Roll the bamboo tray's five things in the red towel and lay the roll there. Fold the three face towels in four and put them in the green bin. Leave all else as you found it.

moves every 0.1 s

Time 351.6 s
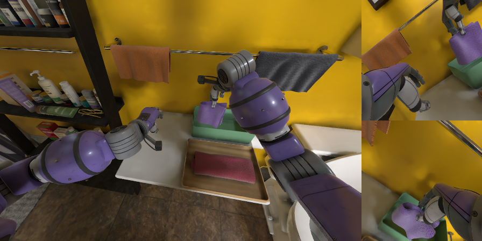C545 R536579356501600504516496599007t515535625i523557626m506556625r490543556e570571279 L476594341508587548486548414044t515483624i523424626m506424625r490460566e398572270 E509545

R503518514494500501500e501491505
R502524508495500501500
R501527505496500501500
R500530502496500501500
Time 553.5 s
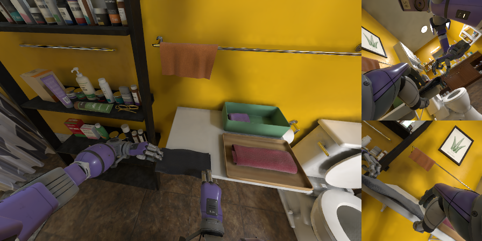C544 R525627299511570570511429570045t515517624i523576625m506576625r490540566e590594238 L475632326583555487446584509032t515477625i524429625m506430625r490460566e417586279 E509545

L507505499500500497500
L507502500500500499500
L506501500e506504498
L504501499e505505497
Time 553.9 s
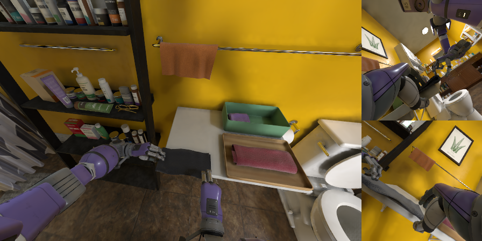C544 R525627299511570570511429570045t515517624i523576625m506576625r490540566e590594238 L477633326584553487448585509032t515477625i524429625m506430625r490460566e421588279 E509545

Le504504497
hold
hold
L500499500t500497500i500503500m500503500
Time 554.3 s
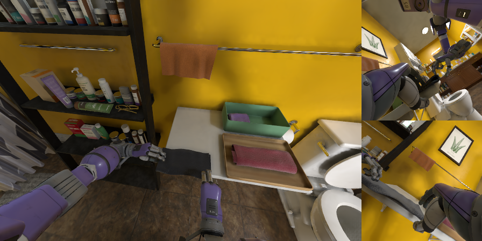C544 R525627299511570570511429570045t515517624i523576625m506576625r490540566e590594238 L478634326584553487447585508032t515477625i524429625m506430625r490460566e422589278 E509545

Lt500495500i500505500m500505500
L500498500t500495500m500505500
L499498500t500495500i500505500m500505500
L499497500t500495500i500505500m500506500
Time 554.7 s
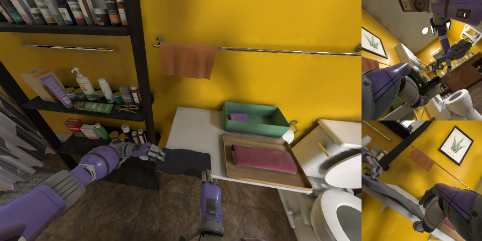C544 R525627299511570570511429570045t515517624i523576625m506576625r490540566e590594238 L478633326584553487447585508020t515470625i524435626m506435626r490460566e421589278 E509545

L499497500t500495500i500505500m500506500
L499497500t500495500i500506500m500506500
L499498500t500495500i500506500m500506500
L499497500t500495500i500506500m500507499
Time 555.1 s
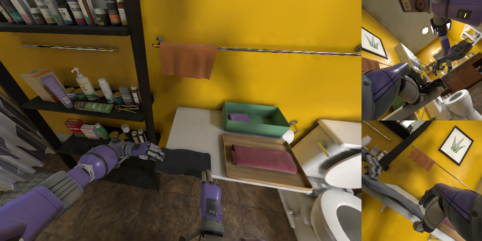C544 R525627299511570570511429570045t515517624i523576625m506576625r490540566e590594238 L477631326584553487447585508009t515465625i524441626m506441627r490460566e420589277 E509545

L499497500t500497500i500507500m500507499
L499498500t500500499i500508499m500508498
L500499501i499508499m500507499
L500499501i499508498m500508498
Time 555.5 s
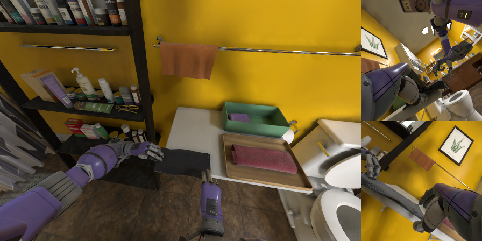C544 R525627299511570570511429570045t515517624i523576625m506576625r490540566e590594238 L477630326584553487447585508006t515467625i524447626m506446627r490460566e419589277 E509545

Li499507498m500508499
Lt500494499i499504499m500504498
Lt501488497i498506498m499506496r500500498
Lt501482495i497509497m499508495r500500497
Lt502482494m499510495r500500497
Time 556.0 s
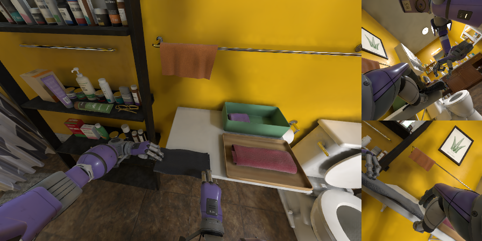C544 R525627299511570570511429570045t515517624i523576625m506576625r490540566e590594238 L477630326584553487448585508003t515467625i524449626m507447626r490460564e419589277 E509545

Lr500500497
Lt501482494r500500497
Lr500500497
Lr500500497
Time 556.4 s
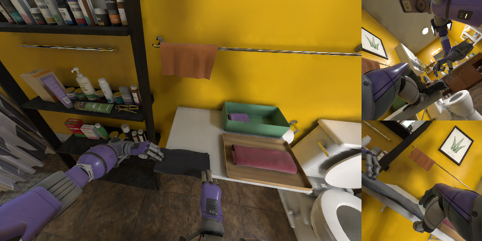C544 R525627299511570570511429570045t515517624i523576625m506576625r490540566e590594238 L477630326584553487448585508003t515467625i524450626m508447627r490459561e419589277 E509545

Li497509496r500499497
L500500499r500499497
L501498499500500501500
L501494500500500503500r500499498
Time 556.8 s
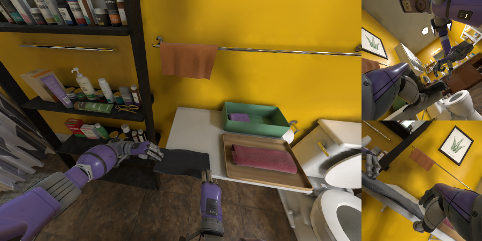C544 R525627299511570570511429570045t515517624i523576625m506576625r490540566e590594238 L477629326583553487447585508002t515467625i524451625m508448626r490458557e418589276 E509545

L503490500501500505500
L505485499501500506500r500499499
L507480499501500508500
L510476499502500510500e476486495
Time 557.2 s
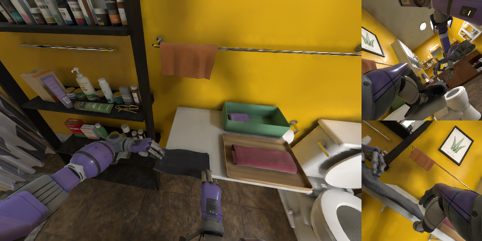C544 R525627299511570570511429570045t515517624i523576625m506576625r490540566e590594238 L479624326578561487440579509002t515467625i524452625m508448626r490457556e412586273 E509545

L514474498502500511500t502481494
L517475497502500512500
L520476496502500513500
L524477496503500513500
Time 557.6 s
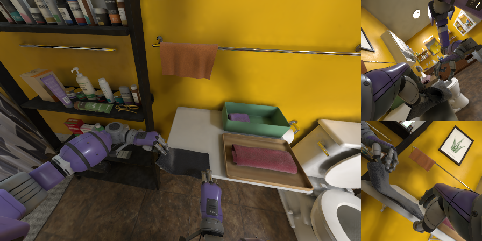C544 R525627299511570570511429570045t515517624i523576625m506576625r490540566e590594238 L486614325565575489426566512002t515468625i524453625m508449626r490457556e404579273 E509545

L527480496502500513500
L530484496502500513500
L531488496502500513500m498509496
L533491495503500514500e509488523
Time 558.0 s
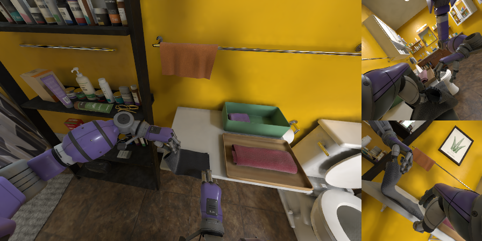C544 R525627299511570570511429570045t515517624i523576625m506576625r490540566e590594238 L497607323549587492415550514002t515468625i523453624m507449626r490457556e404574280 E509545

L532495495503500514500
L532500495502500513500
L531504495502500513500
L530508496502500512500
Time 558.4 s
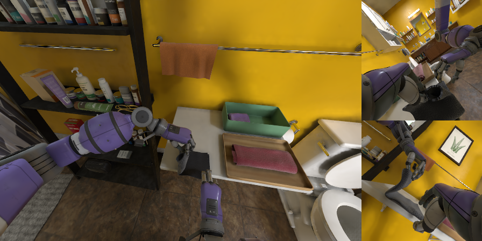C544 R525627299511570570511429570045t515517624i523576625m506576625r490540566e590594238 L510607321531595495406532515001t514468625i523454624m507450626r490457556e412571290 E509545

L528511496502500512500t502479494
L525513496502500511500
L523514496502500510500i498506498
L521514497502500509500m499508496
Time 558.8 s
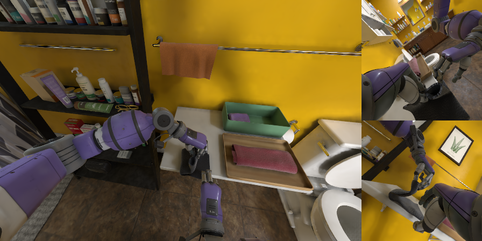C544 R525627299511570570511429570045t515517624i523576625m506576625r490540566e590594238 L520613319516599497403516516001t514469626i523454624m507450626r490457556e423572297 E509545

L519514497502500508500
L517514498502500508500
L515514498501500508500
L513512498501500508500
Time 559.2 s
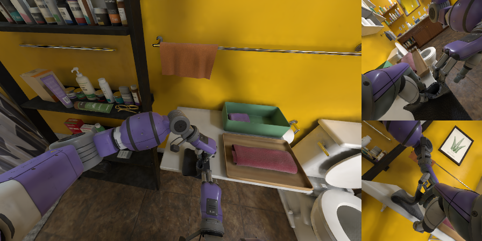C544 R525627299511570570511429570045t515517624i523576625m506576625r490540566e590594238 L527618319505600499401505516002t515468626i524453625m507450626r490457556e433573300 E509545

L512511498502500508500
L510509498502500509500e519495507
L508509498502500509500
L506507499502500508500
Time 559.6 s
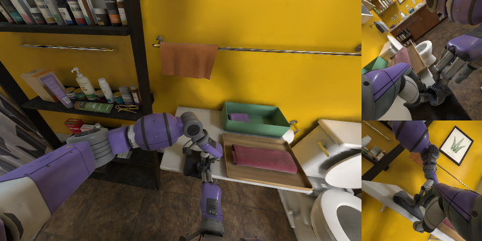C544 R525627299511570570511429569045t515517624i523576625m506576625r490540566e590594238 L531624318491600502402491516002t514468626i524453625m507450626r490457556e442572303 E509545

L505505499501500507500
L503503500501500505500
L502502500501500503500
hold
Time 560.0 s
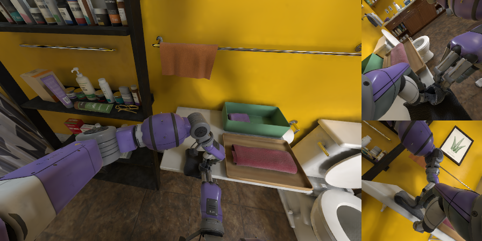C544 R525627299511570570511429570045t515517624i523576625m506576625r490540566e590594238 L532625318484599503403483516002t514468626i524453625m507450626r490457556e446571304 E509545

L501501500
hold
hold
R500500499
R499501498
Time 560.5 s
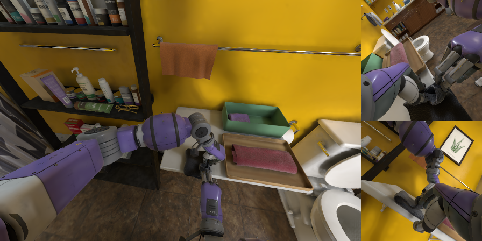C544 R525627298511570570511429570045t515517624i523576625m506576625r490540566e590594238 L532625318483598503403483516002t514468626i524453625m507450626r490457556e447571304 E509545

R498501496
R498502494
R498502492
R498503491501500500500
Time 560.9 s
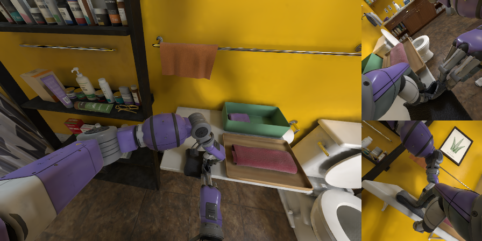C544 R524628296511570570511429569045t515517624i523576625m506576625r490540566e590595236 L532625318483598503403483516002t514468626i524453625m507450626r490457556e447571304 E509545

R497502491
R498502493
R499501495
R499502497
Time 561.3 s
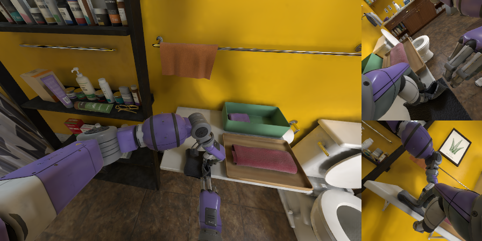C544 R523628293511570571511428569045t515517624i523576625m506576625r490540566e589595235 L532625318483598503403483516002t514468626i524453625m507450626r490457556e447571304 E509545

hold
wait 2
Lt502481494i498505498m499506497r500500501
L501500500t501492497i500493501m499495499r500501504
L502500499t501505498i501481501m500482500r500501507
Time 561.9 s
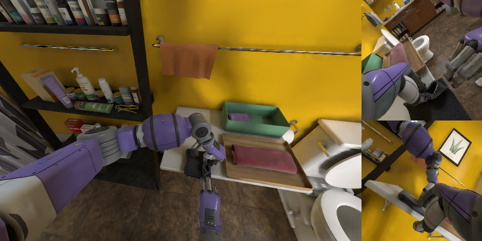C544 R523629293511570571511428569045t515517624i523576625m506576625r490540566e589596235 L533625318483598503403483516004t515467625i524449626m507447625r490458558e447571304 E509545

L503500499t500510499m499484500r500500507
L503500499t500513500i500482500m499484500r500501506
L503500500t500507501m500492500
L503500500t500502500i499495500m500496500
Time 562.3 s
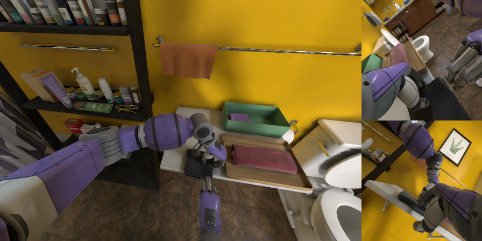C544 R523629293511570571511428569045t515517624i523576625m506576625r490540566e589596235 L534625317483598503403483516035t515479625i524428626m506428625r490459565e448571304 E509545

L503500500r500501501
L503500499
L503500499
L503500499
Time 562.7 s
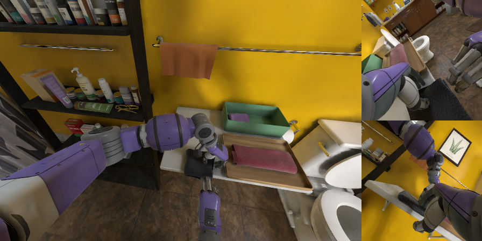C544 R523629293511570571511428569045t515517624i523576625m506576625r490540566e589596235 L535625317483598503403483516034t515478624i523428626m506428625r490460566e449571304 E509545

L503500500
L503500500
L502500500
L502500500
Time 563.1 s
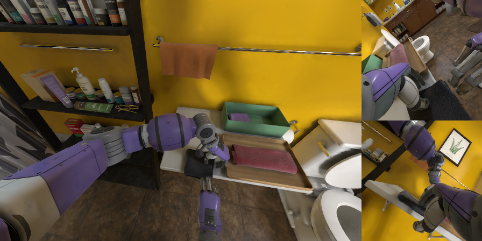C544 R523629293511570571511428569045t515517624i523576625m506576625r490540566e589596235 L536625317483598503403483516034t515478624i523428626m506428625r490460566e450571304 E509545

hold
L501500500
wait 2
L501499499t500501500i500499500m500499500
L501497499
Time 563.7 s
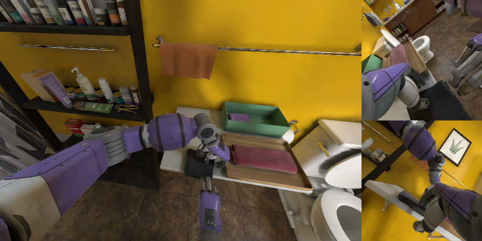C544 R523629293511570571511428569045t515517624i523576625m506576625r490540566e589596235 L537625317483598503403483516035t515478624i523428626m506428625r490460566e451571304 E509545

L501494500
L501492500
L501489500499499500500
L501486500
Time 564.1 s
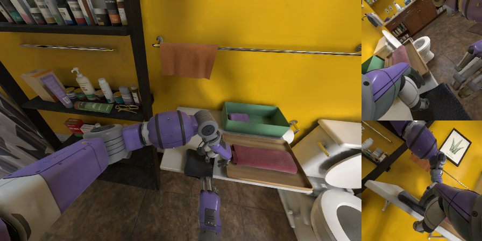C544 R523629293511570571511428569045t515517624i523576625m506576625r490540566e589596235 L537621317483599502403483515036t515479624i523427626m506427625r490460566e451570305 E509545

L498483502500498499500
L494481505500497498500
L488478508500496497500
L485476509499494497500
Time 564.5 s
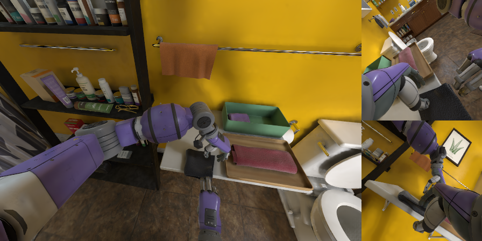C544 R523629293511570571511428569045t515517624i523576625m506576625r490540566e589596235 L534612319486599502402486511036t515479624i523427626m506427625r490460566e447567306 E509545

L483475510499493496500
L482476511500493496500
L479478511500492496500e474490500
L477481511500490496500
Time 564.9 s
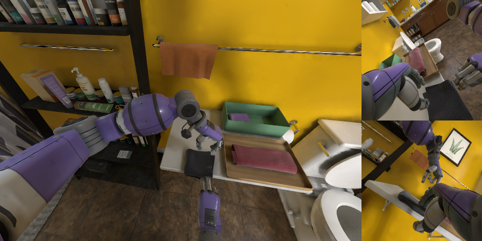C544 R523629293511570571511428569045t515517624i523576625m506576625r490540566e589596235 L527604323491600501400491501036t515479624i523427626m506427625r490460566e437564306 E509545

L474486511500488496500
L471491511500486496500
L467494512500484496500
L466497511500483495500
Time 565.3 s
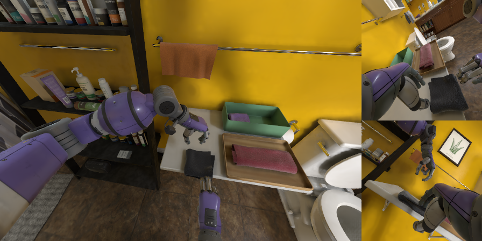C544 R523629293511570571511428569045t515517624i523576625m506576625r490540566e589596235 L514599329498600500403498478036t515479624i523427626m506427625r490460566e424563302 E509545

L465498512501482495500
L466498511502482496500
L466498512502482496500
L468498511502483496500
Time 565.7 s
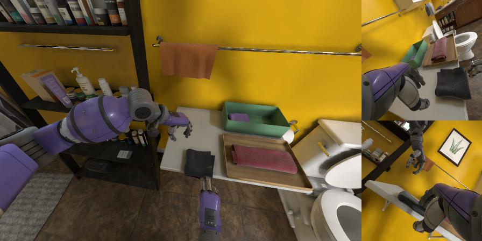C544 R523629293511570571511428569045t515517624i523576625m506576625r490540566e589596235 L499598334505600503412506453036t515479624i523427626m506427625r490460566e409562294 E509545

L471497510503483496500
L475497509503483495500
L480498508504483494500
L484498507505483494500
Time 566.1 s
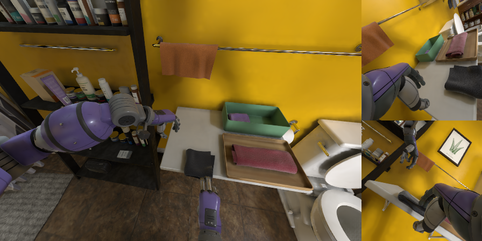C544 R523629293511570571511428569045t515517624i523576625m506576625r490540566e589596235 L490597338511599510427515433036t515479624i523427626m506427625r490460566e400562286 E509545

L487497506506483494500e488501486
Re499500504 L488497506507483494500
L489497506508483495500
L489497506508483495500
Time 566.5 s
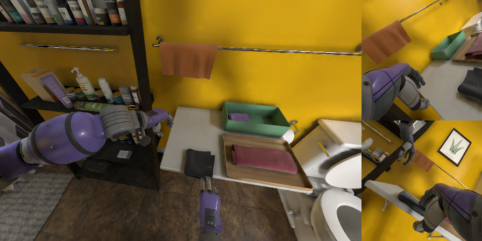C544 R523629293511570571511428569045t515517624i523576625m506576625r490540566e589595235 L485595341515596523447528420036t515479624i523427626m506427625r490460566e396563280 E509545

R500500500 L489498506508483496500
L489498506508483496500
L489498506508483497500
L490497506508483497500
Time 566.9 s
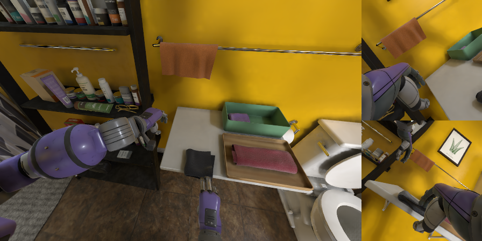C544 R523629293511570571511428569045t515517624i523576625m506576625r490540566e589595235 L480594344513592538470540413036t515479624i523427626m506427625r490460566e396568276 E509545

L491497505508485498500
L493498504507488499500
L495499503505491500500
L497500502503495500500
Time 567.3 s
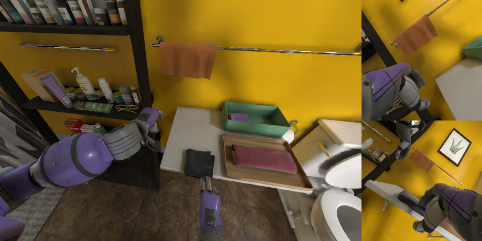C544 R523629293511570571511428569045t515517624i523576625m506576625r490540566e589595235 L477593346509588547484548413036t515479624i523427626m506427625r490460566e399574274 E509545

L499500501501498500500
hold
hold
R500500501501500499500
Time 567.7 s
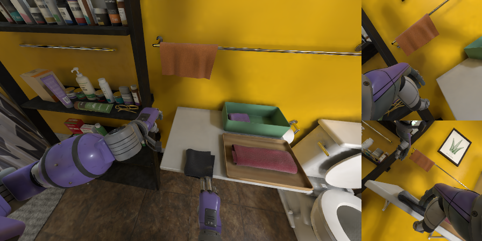C544 R523629293511570571511428569045t515517624i523576625m506576625r490540566e589595235 L477593346508588548486548414036t515479624i523427626m506427625r490460566e400575274 E509545

R499500502
R498500504501500500500
R498500506
R498500508501500500500
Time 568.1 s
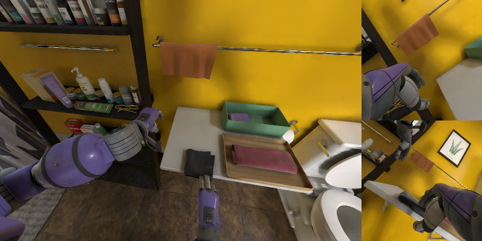C544 R522629295511569572511427568045t515517624i523576625m506576625r490540566e588596236 L477593346508588548486548414036t515479624i523427626m506427625r490460566e400575274 E509545

R497501510502500500500
R497501511502500500500
R497500510502500500500
R496500510502500499500
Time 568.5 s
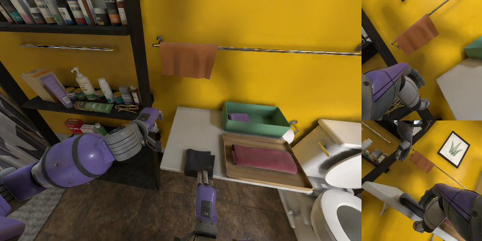C544 R521629299512566574511425566045t515517624i523576625m506576625r490540566e586596238 L477593346508588548486548414036t515479624i523427626m506427625r490460566e400575274 E509545

R496501510502500499500
R497501510
R498501510501500500500
R499501509
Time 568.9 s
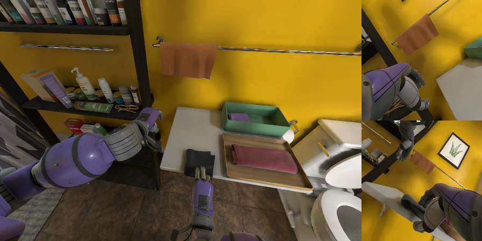C544 R520629303512565575510424564045t515517624i523576625m506576625r490540566e584597240 L477593346508588548486548414036t515479624i523427626m506427625r490460566e400575274 E509545

R499502507501500500500
R500502505
R500501504
R501501503e500498505
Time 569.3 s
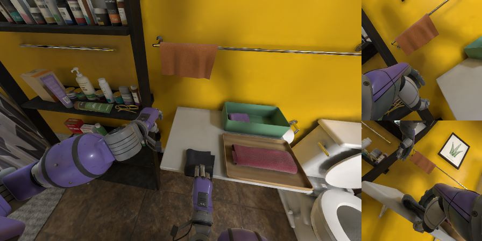C544 R520630306512564576510423563045t515517624i523576625m506576625r490540566e584597241 L477593346508588548486548414036t515479624i523427626m506427625r490460566e400575274 E509545

R501501502
hold
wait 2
Rt500505500i500495500m500495500
R500500501
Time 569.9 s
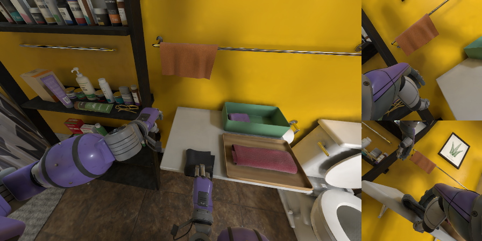C544 R520630306512564576510423564043t515518624i523575625m506575625r490540566e584597242 L477593346508588548486548414036t515479624i523427626m506427625r490460566e400575274 E509545

Rt500505500i500495500m500495500
Rt500504500i500495500m500495500
Rt500504500i500495500m500495500
Rt500504500i500495500m500495500
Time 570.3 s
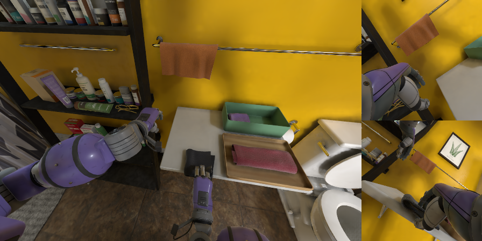C544 R520630306512564576510423564030t515524624i523568626m506569625r490540566e584597242 L477593346508588548486548414036t515479624i523427626m506427625r490460566e400575274 E509545

Rt500504500i500495500m500495500
Rt500504500i500494500m500495500
Rt500505500i500494500m500494500
Rt500505500i500493500m500494500
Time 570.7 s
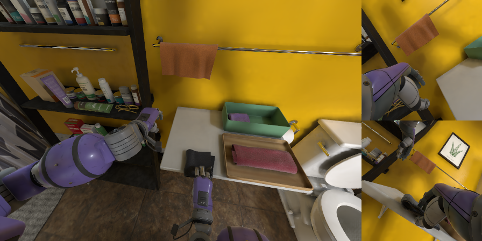C544 R520630306512564576510423563020t515528625i524563626m506564626r490540566e584597242 L477593346508588548486548414036t515479624i523427626m506427625r490460566e400575274 E509545

Rt500505500i500493499m500493499
Rt499505500i500492499m500493499
Rt499505500i500491499m500492499
Rt500506500i500497499m500492499
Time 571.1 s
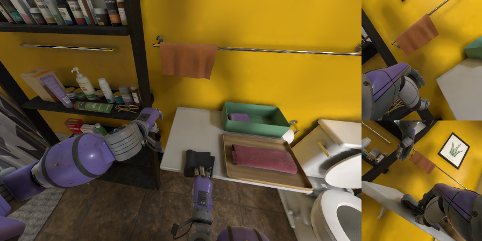C544 R520630307512564576510423563013t515532625i525559627m507560627r490540566e584597242 L477593346508588548486548414036t515479624i523427626m506427625r490460566e400575274 E509545

Rt500507499m499497498
Rt500505498i499494498m499495497
Rt500510497i498489498m499491496r500500499
Rt501516495i497486496m499487495r500500497
